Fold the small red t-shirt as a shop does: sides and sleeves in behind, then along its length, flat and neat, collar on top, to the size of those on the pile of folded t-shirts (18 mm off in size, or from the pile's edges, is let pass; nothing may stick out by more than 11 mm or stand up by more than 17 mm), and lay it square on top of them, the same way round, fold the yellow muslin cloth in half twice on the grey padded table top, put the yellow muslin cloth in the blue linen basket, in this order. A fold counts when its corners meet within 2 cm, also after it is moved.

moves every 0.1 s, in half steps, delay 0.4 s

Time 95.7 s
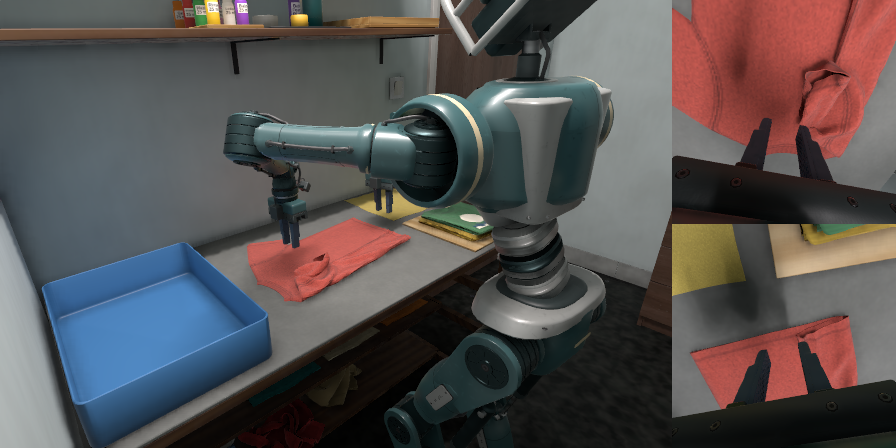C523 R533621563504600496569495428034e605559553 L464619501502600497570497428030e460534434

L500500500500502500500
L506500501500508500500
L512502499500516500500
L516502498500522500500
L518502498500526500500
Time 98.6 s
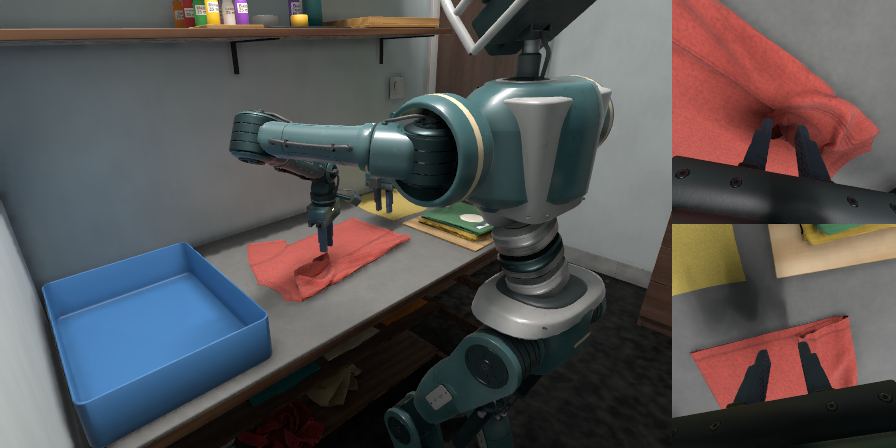C523 R533621563504600496569495428034e605559553 L488624500500600500464500407027e462535439

L500510500
L500504500
hold
hold
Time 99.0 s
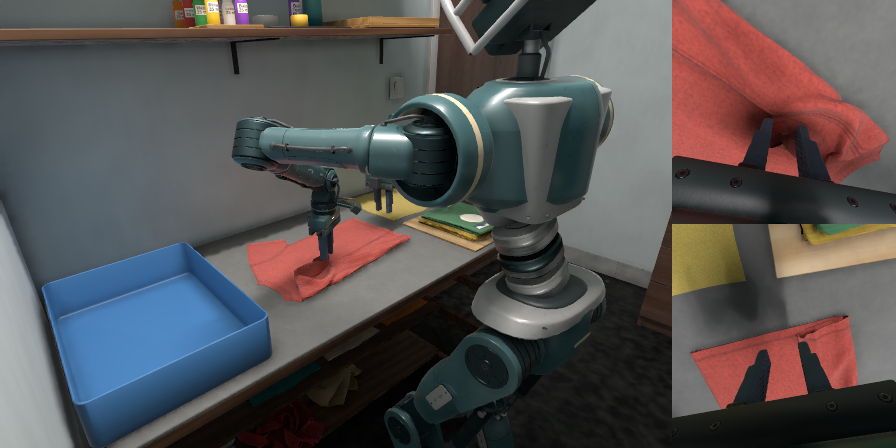C523 R533621563504600496569495428034e605559553 L488630500500600500464500407027e462538440

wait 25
L500502500
L498506500
L498508500
L498506500
L498504500
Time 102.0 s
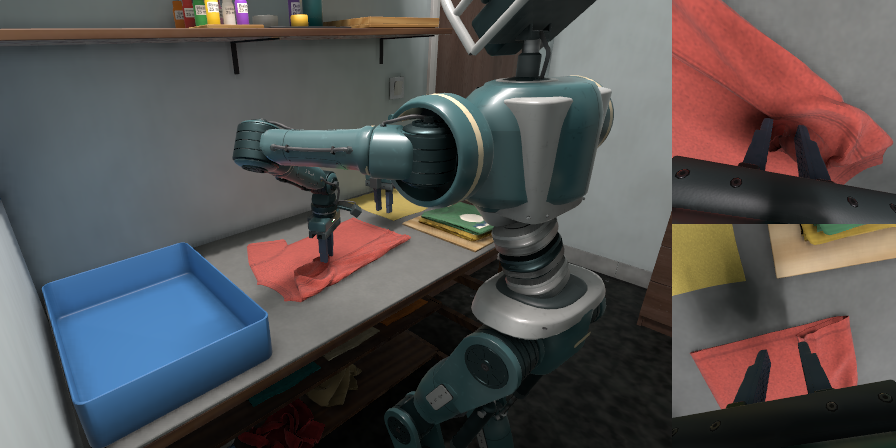C523 R533621563504600496569495428034e605559553 L488631500500600500464500407027e462539440

hold
hold
L500500500500502500495
hold
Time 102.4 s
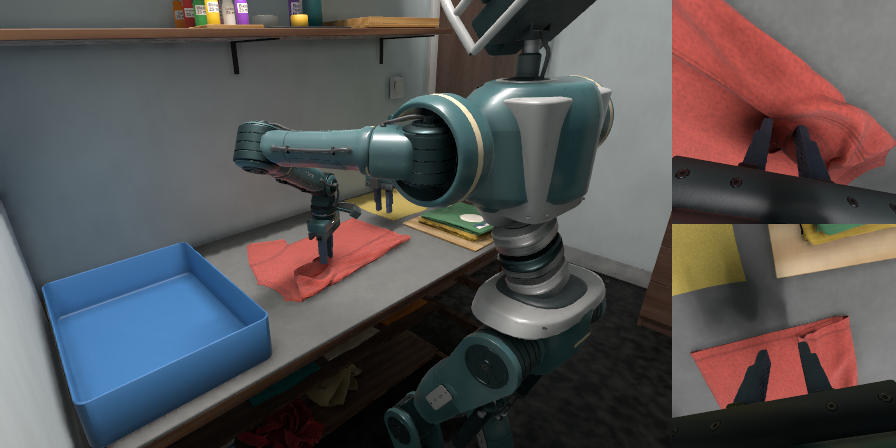C523 R533621563504600496569495428034e605559553 L488632500500600500464500407027e462540441

hold
hold
L500500500500500500496
hold
hold
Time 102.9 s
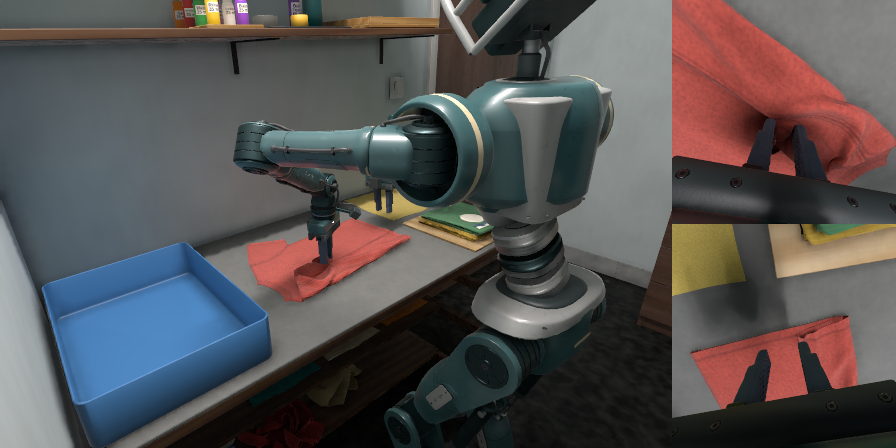C523 R533621563504600496569495428034e605559553 L487632500500600500464500407022e462540441

hold
L500500500500500500495
hold
hold
hold
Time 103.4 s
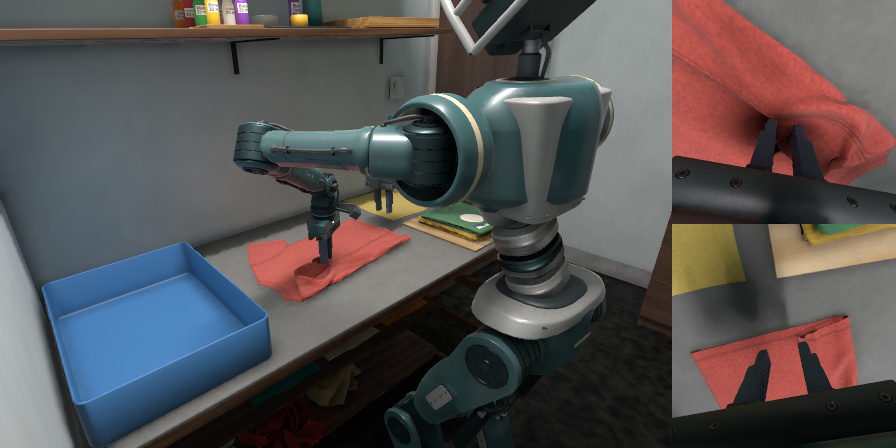C523 R533621563504600496569495428034e605559553 L487632500500600500464500407018e462540441

L500500500500500500496
hold
hold
hold
L500500500500500500495
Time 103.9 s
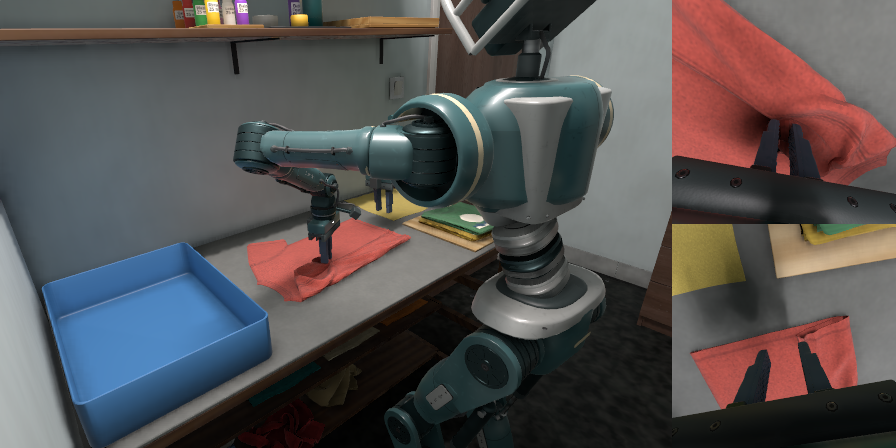C523 R533621563504600496569495428034e605559553 L487632500500600500464500407013e462540441

hold
hold
hold
hold
L500500500500500500490
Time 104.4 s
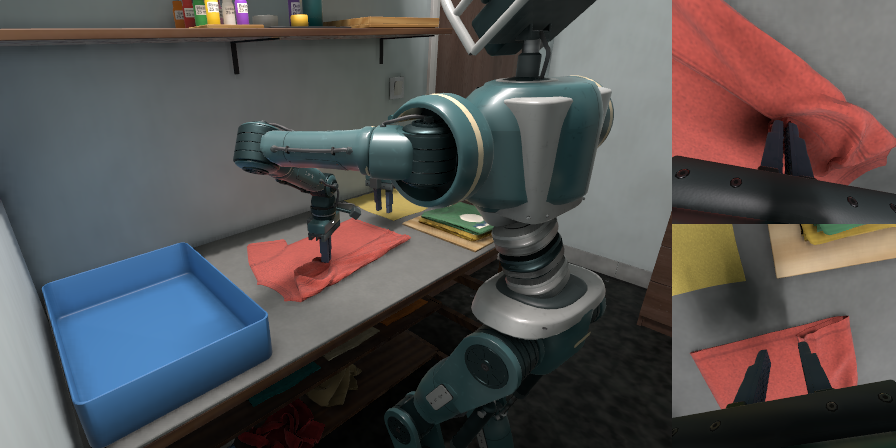C523 R533621563504600496569495428034e605559553 L487632500500600500464500407003e462540441

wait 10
L499500506493498504500
L499500513487498505500
L499500515483500506500
L497500515483500508500
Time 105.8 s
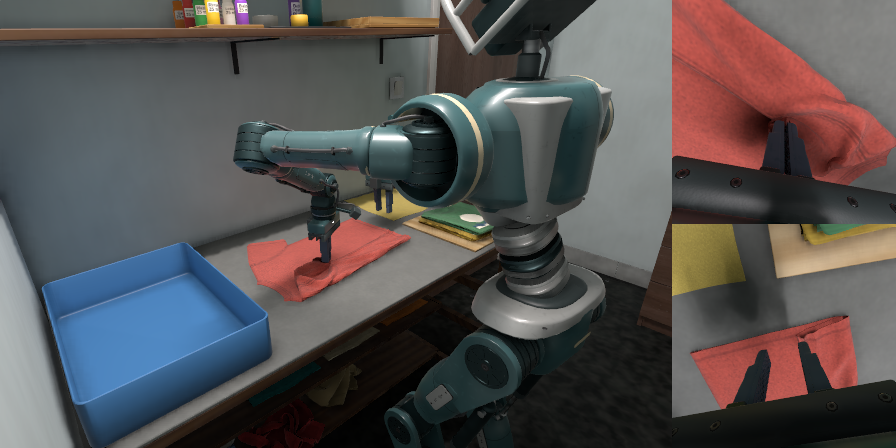C523 R533621563504600496569495428034e605559553 L487632500500600500464500407002e462540441

L499500515483500508500
L499500515483500506500
L499502513485500506500
L498506511485500506500
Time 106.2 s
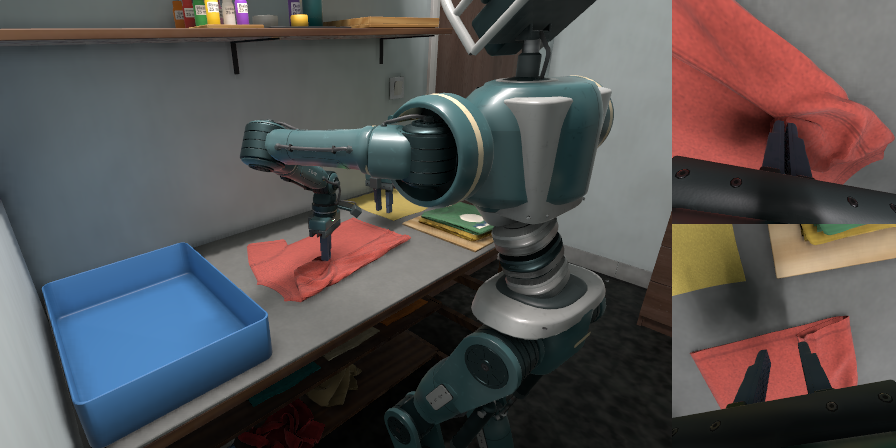C523 R533621563504600496569495428034e605559553 L487632502498600493464493407002e465540447

L498508511487500505500
L500508510487500505500
L500506510485500507500
L500506510485500507500
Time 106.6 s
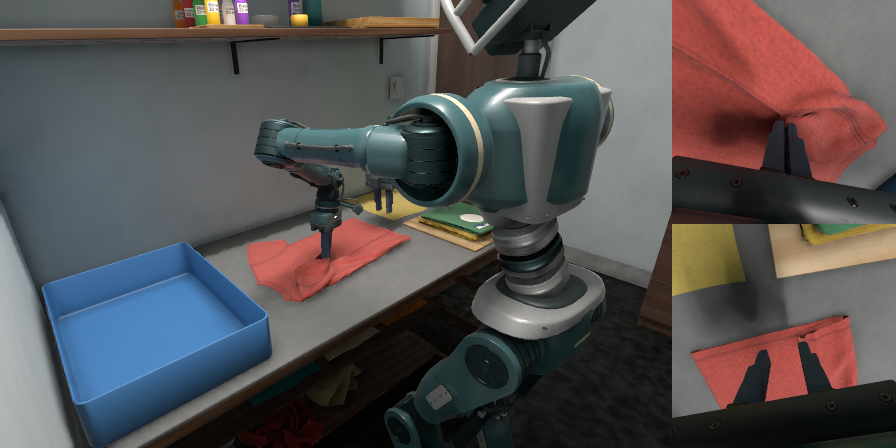C523 R533621563504600496569495428034e605559553 L487632506492597479465478409002e470542456

L498508511487500505500
L498508509487500505500
hold
L500500502
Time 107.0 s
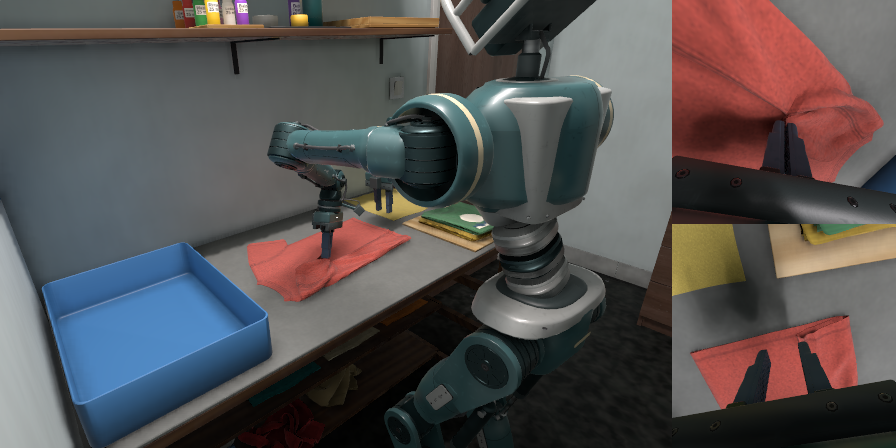C523 R533621563504600496569495428034e605559553 L487634508488594469467467412002e476544463

hold
hold
hold
hold
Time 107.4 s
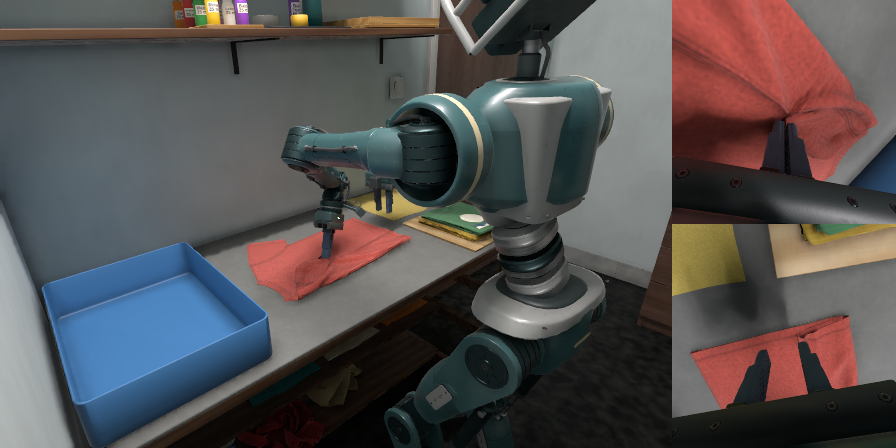C523 R533621563504600496569495428034e605559553 L487635510485591461468458415002e481547468

hold
L500504500494500501500
L500508500490500502500
L502510498489500505500
L502508498489502505510
L500504500492502502506
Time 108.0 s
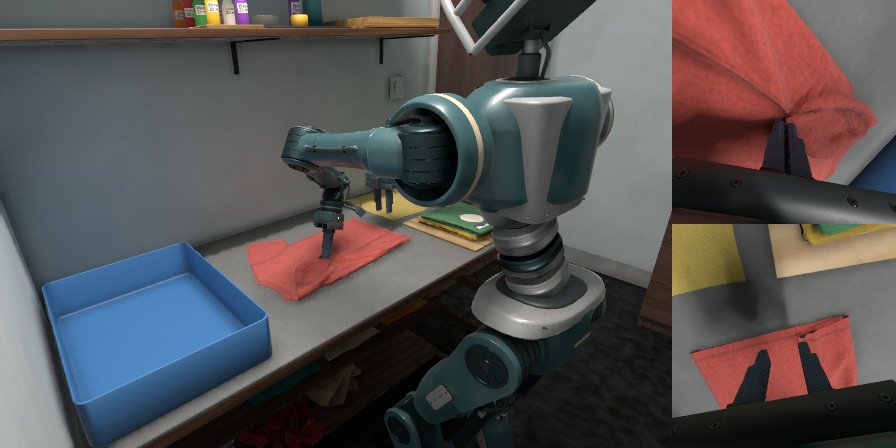C523 R533621563504600496569495428034e605559553 L487635510485591461468458415002e481547468

L500500500498500500505
L500496500
L500496500500500500506
hold
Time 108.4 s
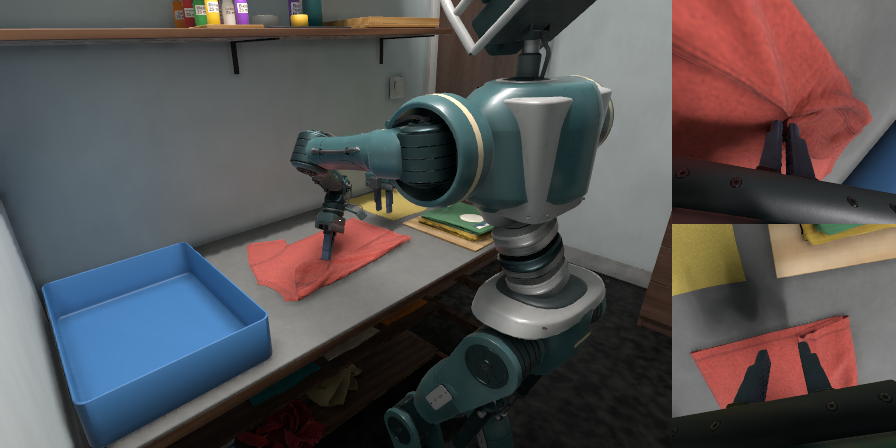C523 R533621563504600496569495428034e605559553 L487637510482587454469450419010e485551471

L500496502
L501490504504500499500
L502482508510500498500
L502480510511500495500
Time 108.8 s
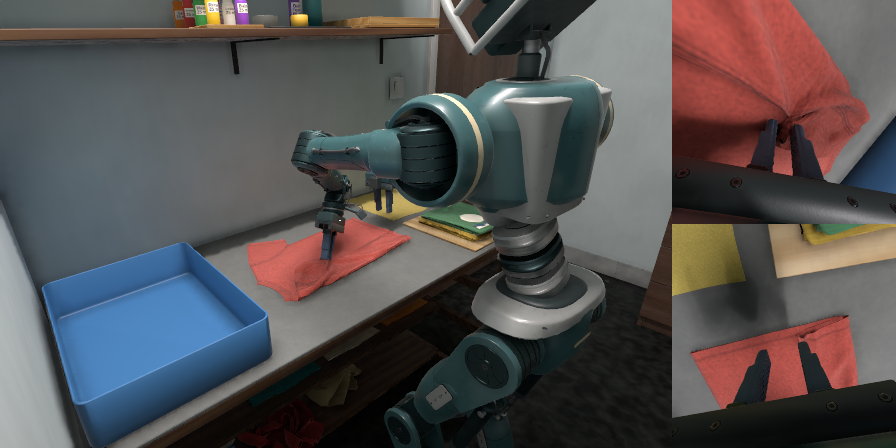C523 R533621563504600496569495428034e605559553 L487636510482587453469450419018e486551472

L503480512513500495503
L505480511511500495500
L500480510511498495504
L487482507513492495500
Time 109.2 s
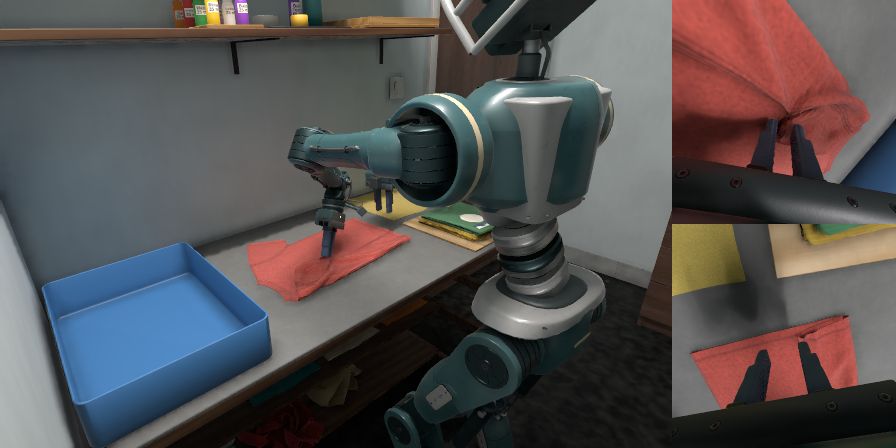C523 R533621563504600496569495428034e605559553 L487634511483589457468454417018e484549471

L475484506516488496500
L469484507516486498500
L469484507516486496503
L468482505516486496500
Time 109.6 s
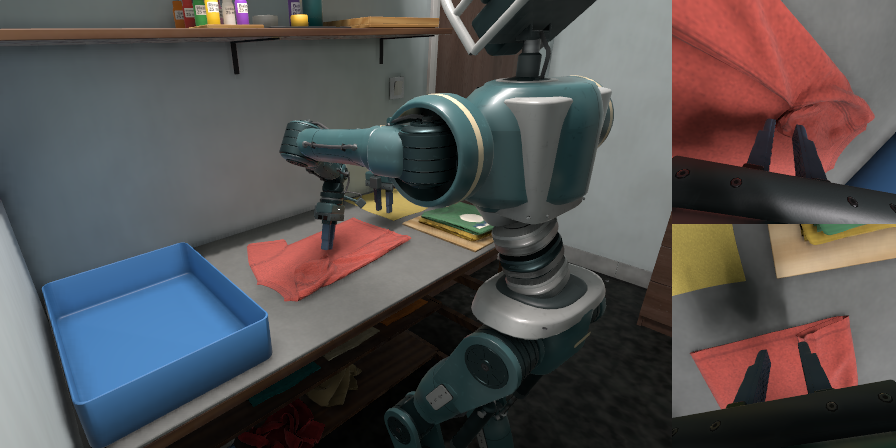C523 R533621563503600496569495428034e605559553 L487629513487593465468463413022e480544468

L468482505518484496500
L469484507518484496500e477482472
L469484507516484496503e481484471
L469482507516486498500
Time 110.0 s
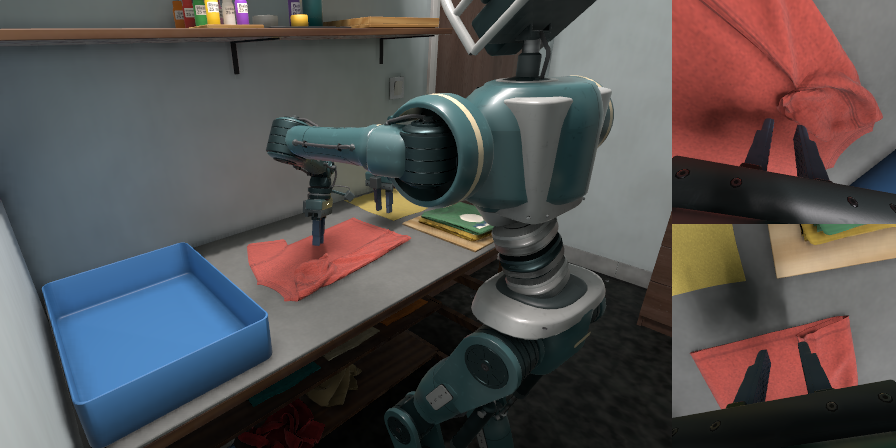C523 R533621563503600496569495428034e605559553 L481626515493597476476475406025e474541461

L468482505516486498500
L468484505516484496500
L471484507516486496500
L482490504510492498500
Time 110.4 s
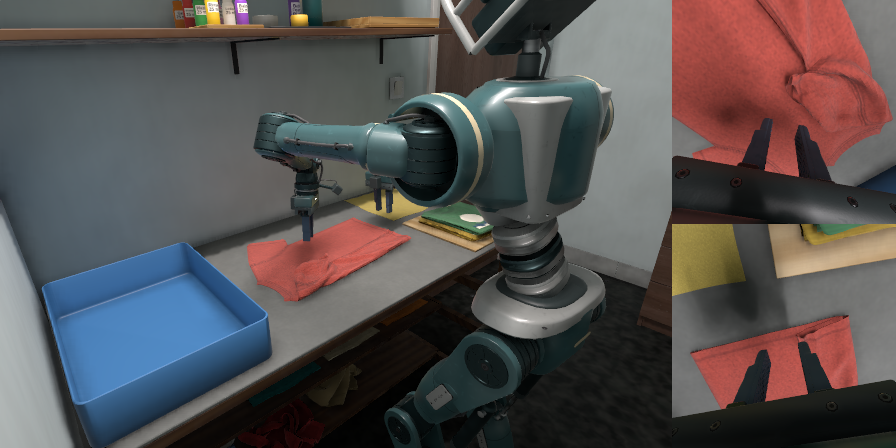C523 R533621563503600496569495428034e605559553 L474622516497599488488488402028e469538455

L494496501504498499503
hold
hold
hold
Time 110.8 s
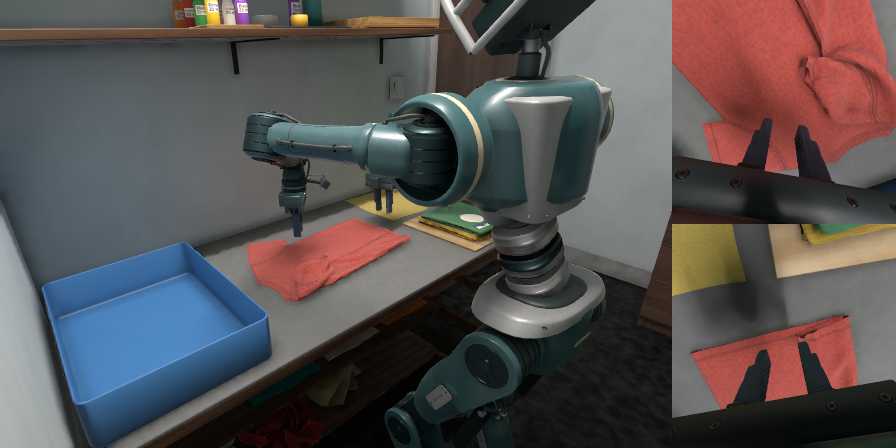C523 R533621563504600496569495428034e605559553 L467618517500600499498499400028e465537448

hold
L504508489500510500500
L507514478500522500500
L510516471500526500500
L508514473498526500500
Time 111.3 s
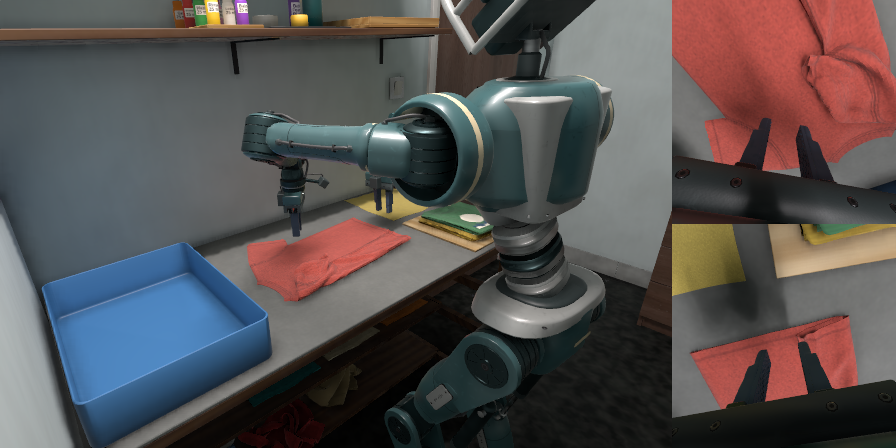C523 R533621563504600496569495428034e605559553 L467618517500600500498500400031e465537447

L508516473498528500500
L508516473500526500500
L510514473500526500500
L510514473500526500500
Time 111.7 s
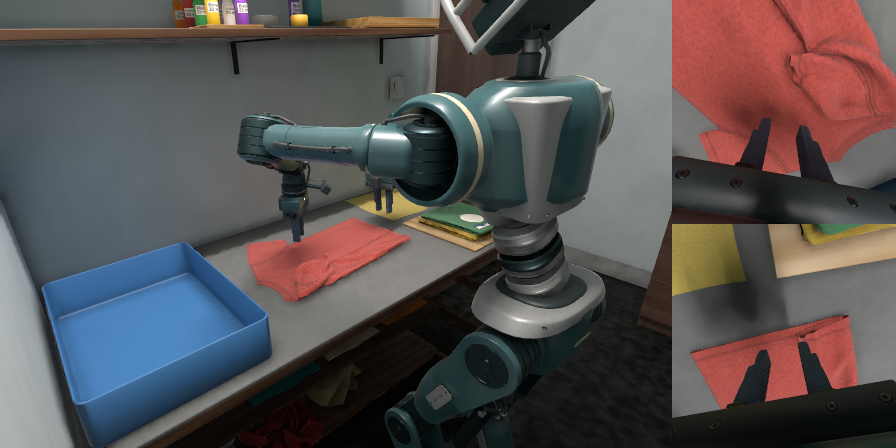C523 R533621563504600496569495428034e605559553 L468621513500600500483500402031e463537444

L508516473500526500500
L508516473500526500500
L508514473500526500500
L508516473500524500500
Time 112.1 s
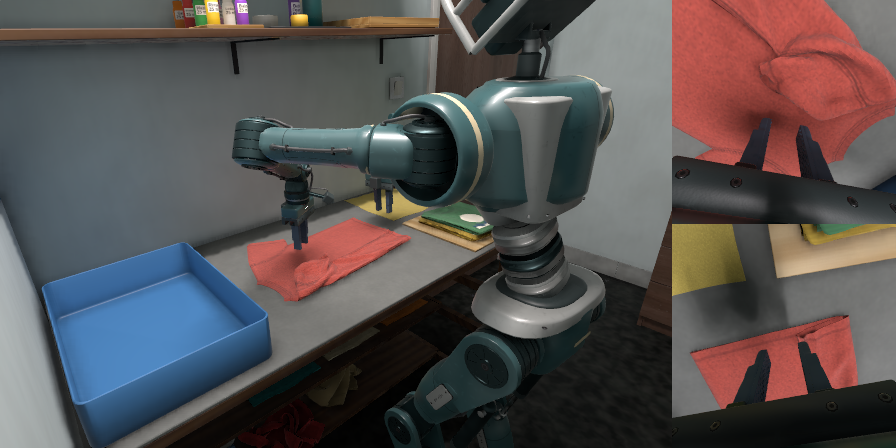C523 R533621563504600496569495428034e605559553 L470624507500600500463500407031e462538440

L505518485500516500500
L503520495
L502520500
L502520498
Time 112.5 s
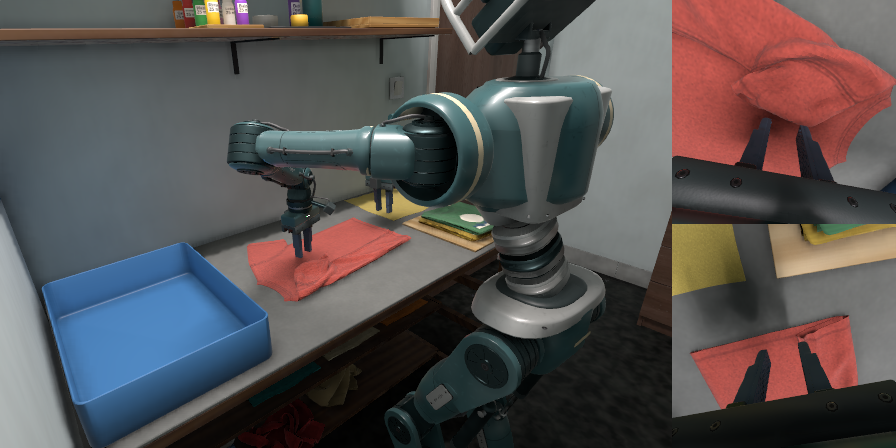C523 R533621563504600496569495428034e605559553 L472627502500600500447500415031e460539436

L502520498
L502522500
L500522500e504504509
Re500500500 L500520498500500500497
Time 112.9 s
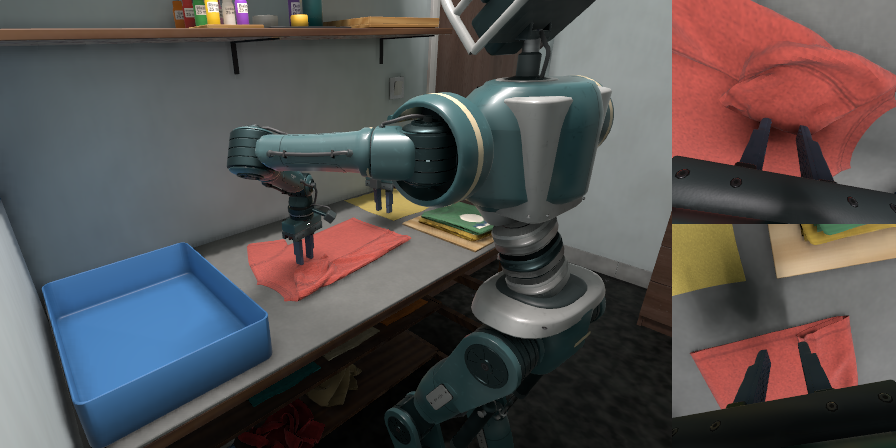C523 R533621563504600496569495428034e605559553 L473632499500600500441500419031e460541435

hold
hold
hold
hold
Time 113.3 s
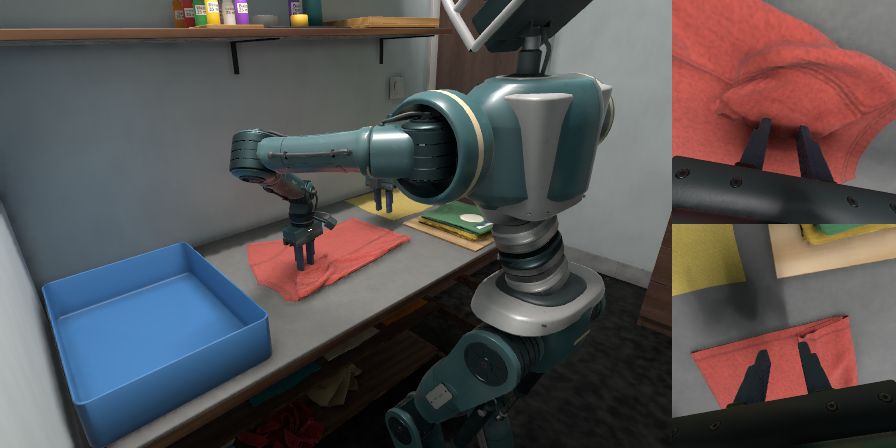C523 R533621563503600496569495428034e605558553 L473636499500600500441500419031e461543436

L500502500
hold
L500500500500500500503
hold
hold
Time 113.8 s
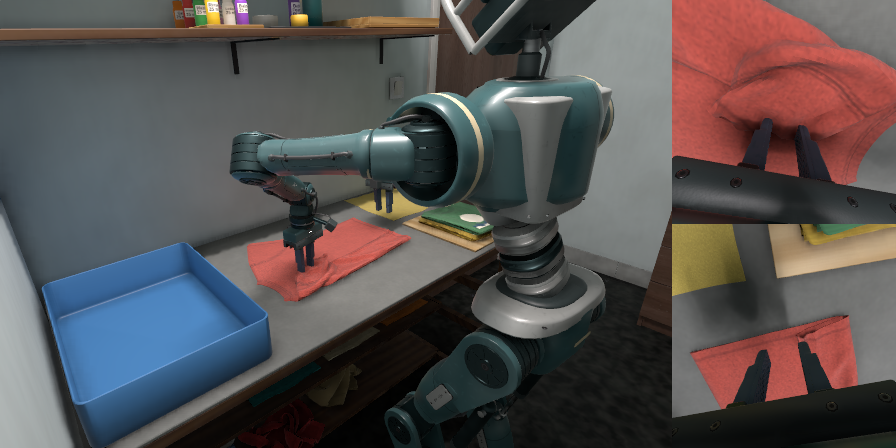C523 R533621563503600496569495428034e605559553 L473637499500600500441500419028e461544436

L500500500500500500497
L500502500
L500504500
L500506500
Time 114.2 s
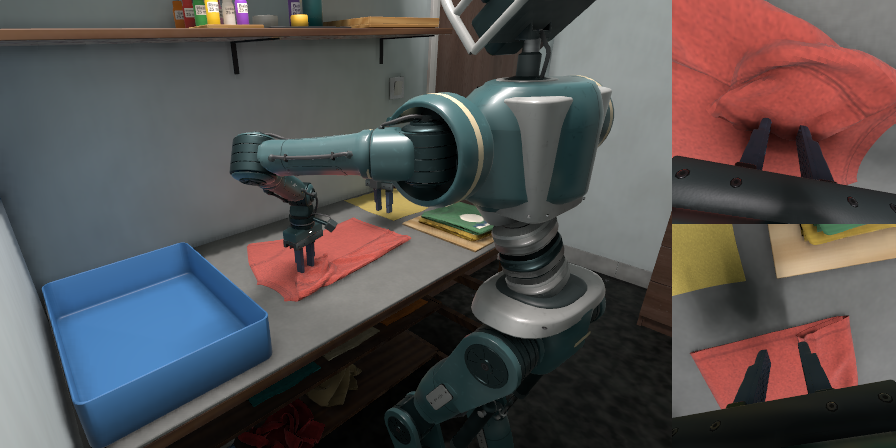C523 R533621563504600496569495428034e605559553 L473638499500600500441500419031e461544436

L500508500
L500508500
L500508500500500500503
hold
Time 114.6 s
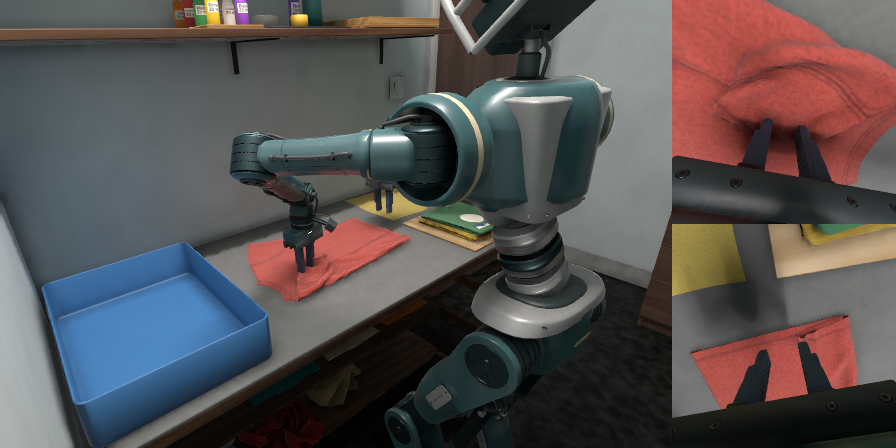C523 R533621563504600496569495428034e605559553 L473638499500600500441500419028e461544436

L500506498
L500508500500500500497
hold
L500506498
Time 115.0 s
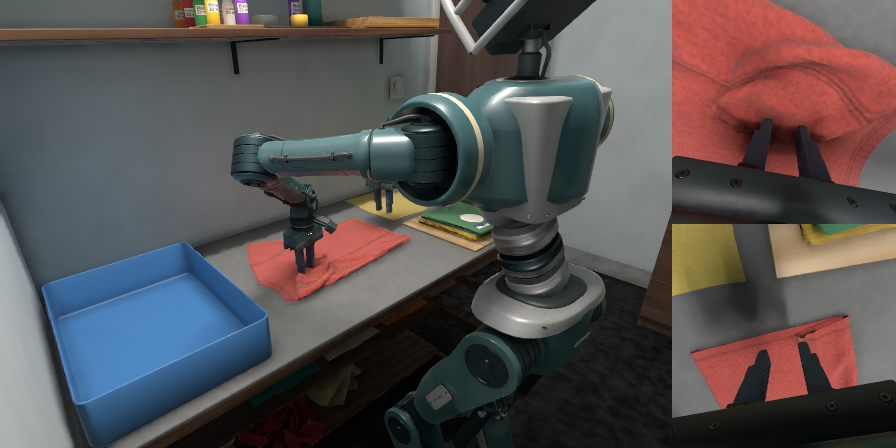C523 R533621563503600496569495428034e605559553 L473639499500600500441500419028e461545436

hold
hold
hold
L500508498498498500503
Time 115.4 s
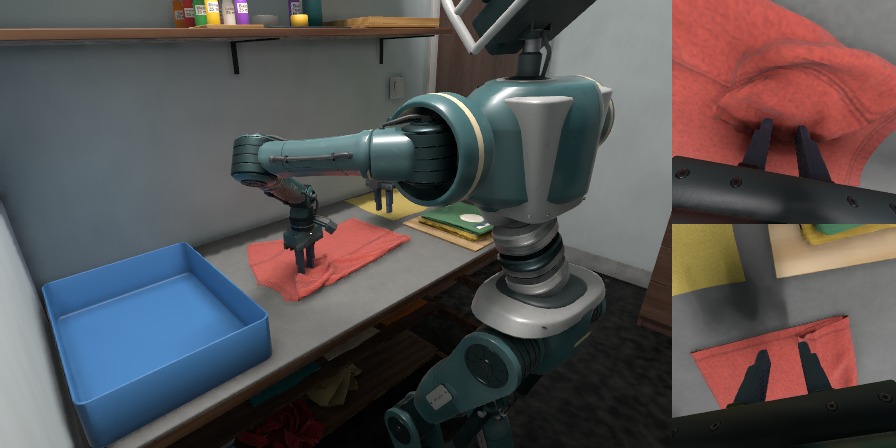C523 R533621563503600496569495428034e605559553 L473639499500600500441500419028e461545436

hold
hold
hold
hold
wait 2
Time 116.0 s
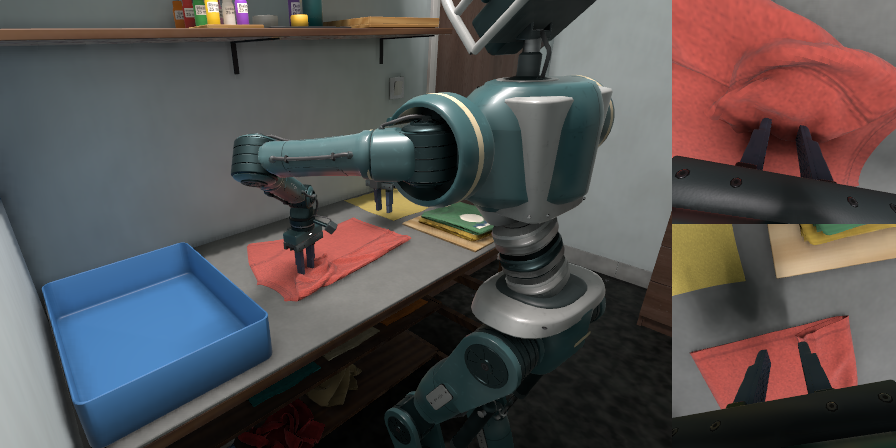C523 R533621563503600496569495428034e605559553 L473639499500600500442500419030e461545436

L500494500
L500482500500502500500
L500474500500502500497
L500472500
L500470500
L497472503500500500503
L484476512
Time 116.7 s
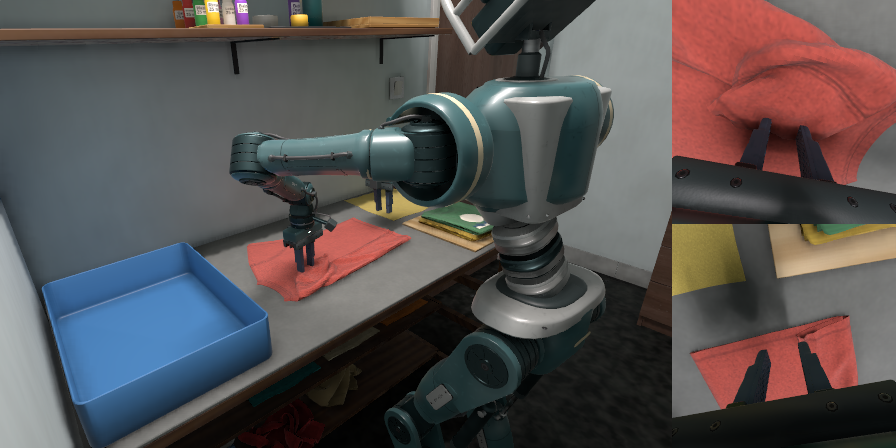C523 R533621563504600496569494428034e605559553 L473637499500600500441500419031e461544436

L470478523
L463480529
L463480527
L463480525
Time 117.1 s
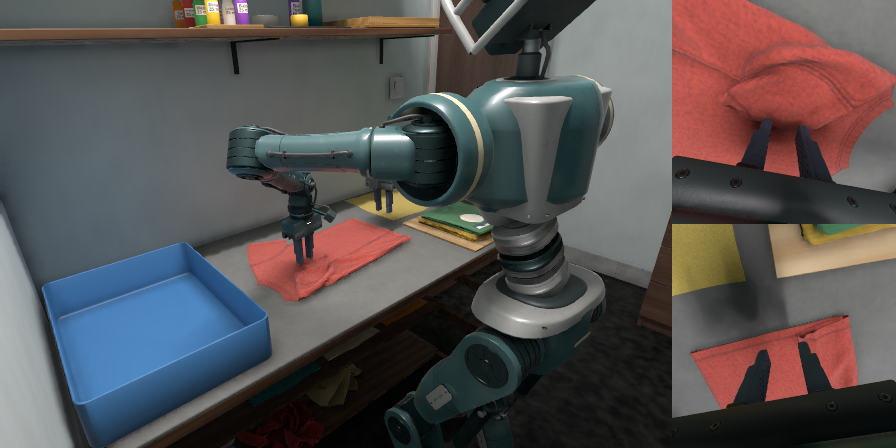C523 R533621563504600496569495428034e605559553 L472630499500600500441500419031e460541434

L463480527
L465482526500500500503
L463480527
L463480527
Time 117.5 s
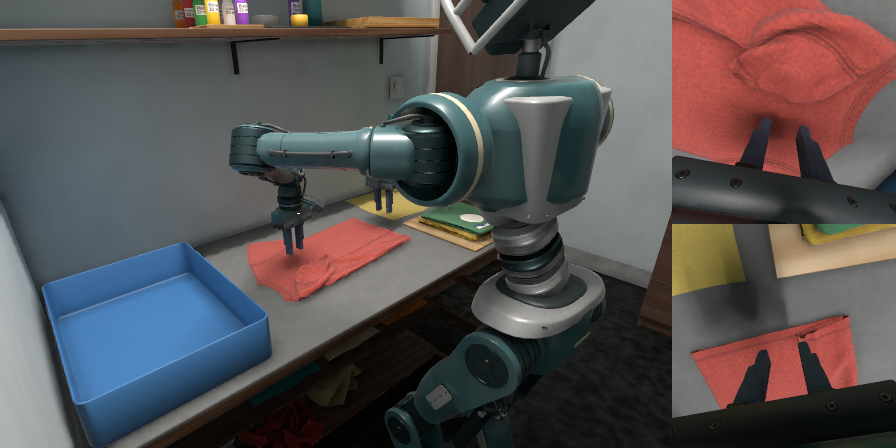C523 R533621563504600496569495428034e605559553 L465626505500600500441500419031e461540437

L467482524
L479490515
hold
hold
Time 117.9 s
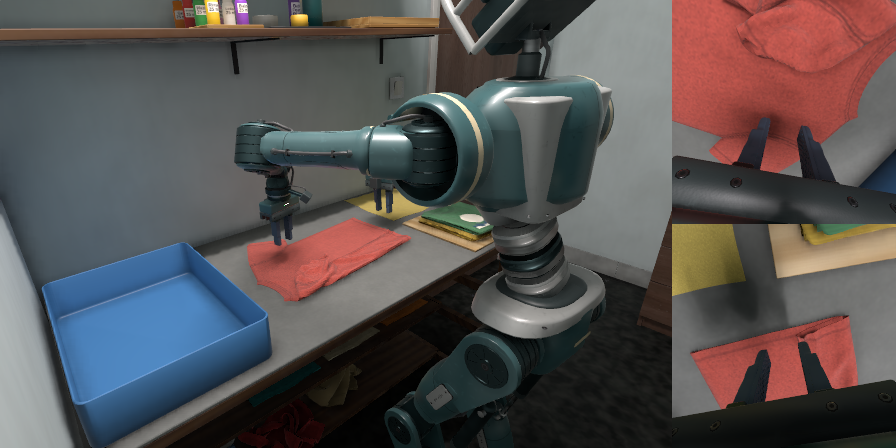C523 R533621563504600496569495428034e605559553 L457621511501600500441500419034e462540441

hold
hold
R500498502e500502502 L500498500e500496500
Re500506502 Le500500500
Re501512504 Le500508498
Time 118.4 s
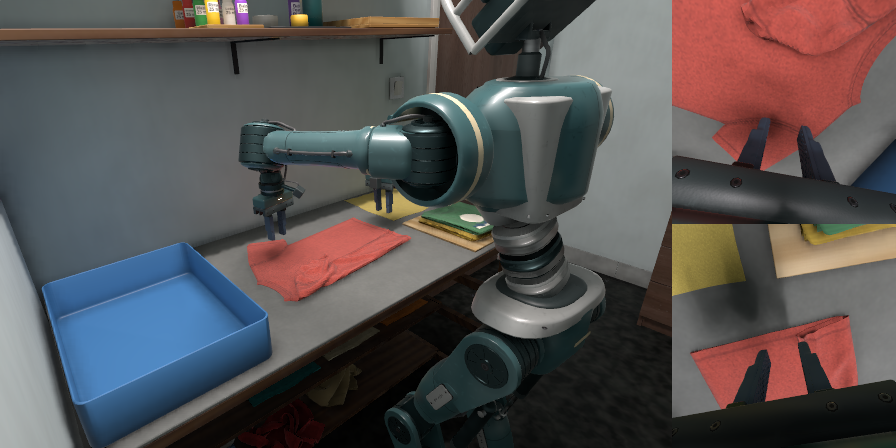C523 R533621563504600496569495428034e605559553 L453619514500600500441500419034e463540444

Re501516504 Le499514496
R500500498e501518504 Le499516494
R498498500e501518504 L498498500e499518494
Re501520504 Le499520494
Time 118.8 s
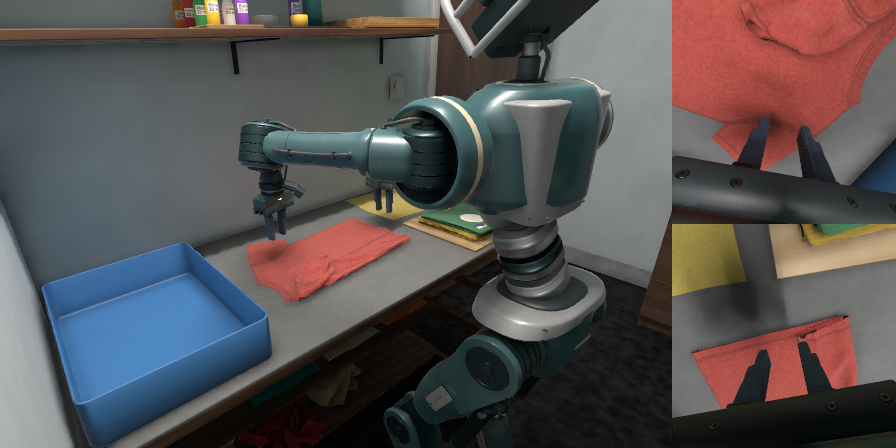C523 R533621564503600496569495428034e605560553 L453619514500600500441500419034e463540444

Re501518504 Le499518496
Re501518504 Le499518496
Re499520504 Le499520496
R498500500e498522502 Le501522496
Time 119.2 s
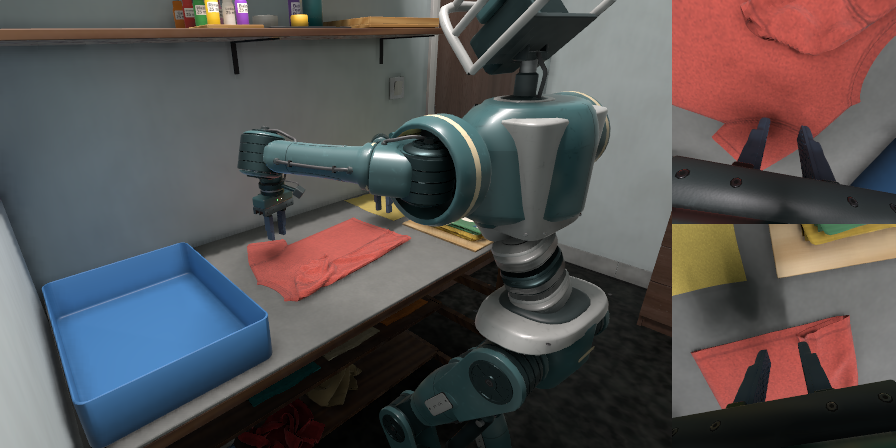C523 R533621563504600496569495428034e605563554 L453619514500600500441500419034e463543442

Re498522502 L500500500e501522496
Re498520502 Le500520498
R500500500e500514502 L500500500e500514498
Re500510500 Le500510500
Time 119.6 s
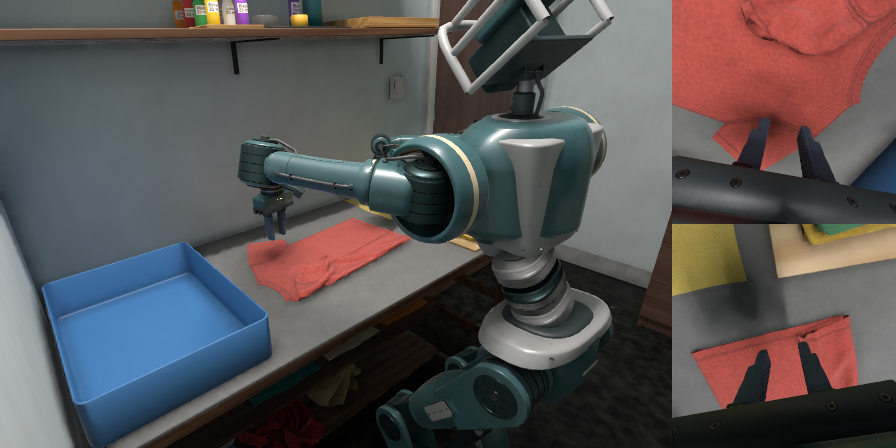C523 R533621563504600496569495428034e606568555 L453619514500600500441500419034e463548441

L500502500
hold
hold
hold
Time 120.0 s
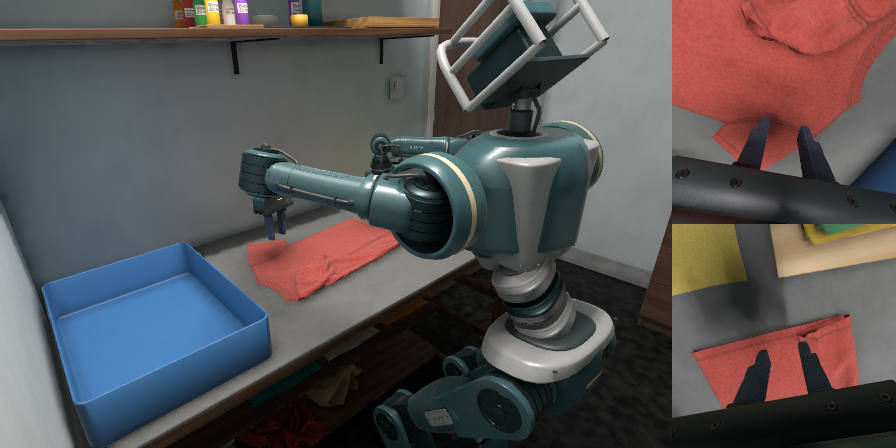C523 R533621563504600496569495428034e605572556 L453619514500600500441500419034e463552441

B502500498
B512502490
B527503478
B537504469
B538503468
B527502477
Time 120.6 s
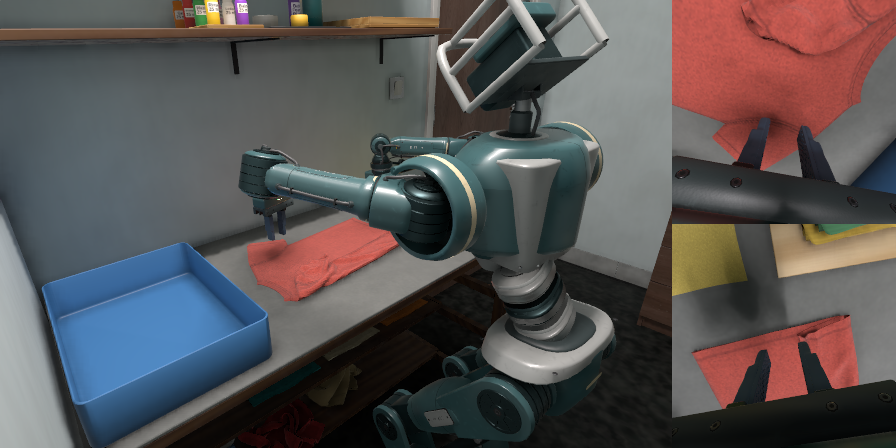C523 R533621564504600496569495428034e605572556 L453619514500600500441500419034e463552441

L502498498500500502500 B511501490
hold
hold
hold
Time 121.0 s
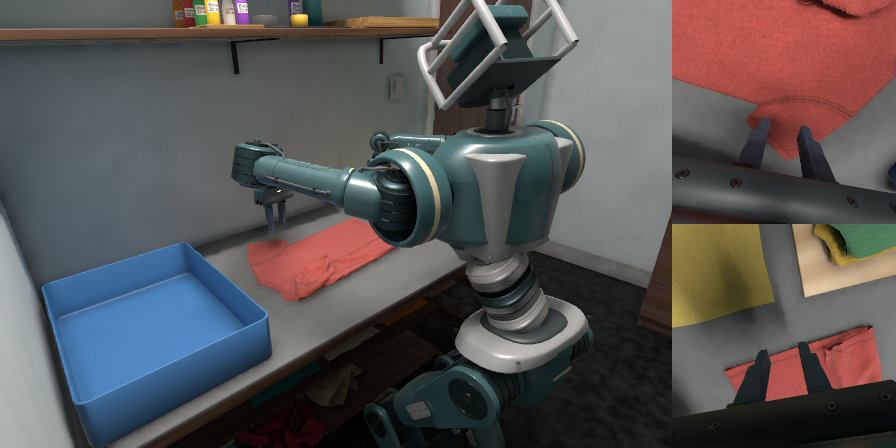C523 R534621579503600496563494423034e606572564 L450620536501600500434500425034e454552461

hold
hold
hold
R500506500 L500506500
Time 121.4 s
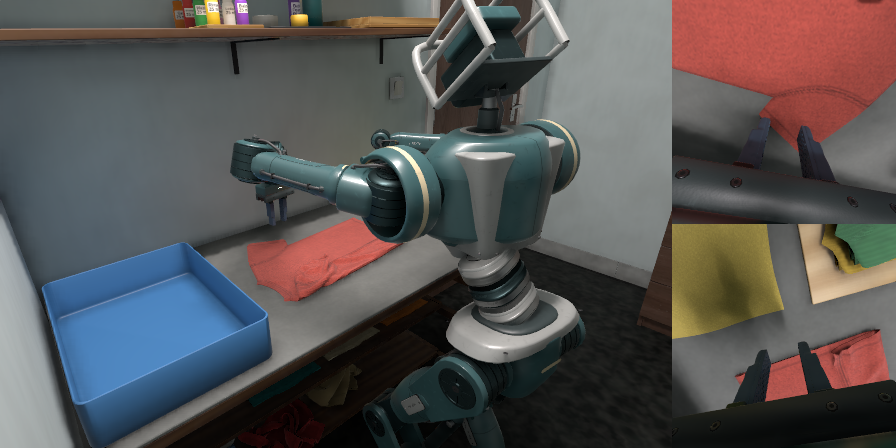C523 R534621581503600496562495422034e606572566 L450619540500600500433500426034e453552466

R500520500e500518500 L500520500e500518500
R500536500e500536500 L500536500e500536500
R500544500e500544500 L500544500e500544500
R500536500e500540500 L500536500e500540500
